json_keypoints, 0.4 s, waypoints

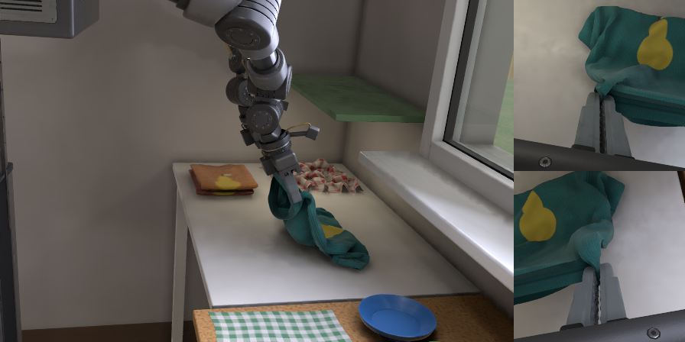R 592 -55 904, 42 3 -91, 10 -100 1, 5. L 569 163 905, 42 4 -91, 9 -100 0, 3. Base. Camera 316 -1285 1386, 14 94 -32, 99 -12 8
{"right": {"points": [541.9, -59.3, 1013.4, 590.6, -42.9, 904.3, 593.0, -67.4, 904.4]}, "left": {"points": [519.2, 158.1, 1014.1, 570.3, 151.4, 905.1, 568.1, 174.0, 905.1]}, "base": [0.0, 0.0, 0.000]}

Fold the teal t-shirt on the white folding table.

{"right": {"points": [513.1, -63.2, 980.2, 555.0, -48.5, 868.2, 557.2, -70.9, 868.3]}, "left": {"points": [490.0, 154.8, 980.8, 534.3, 147.2, 868.9, 531.9, 170.4, 868.8]}}
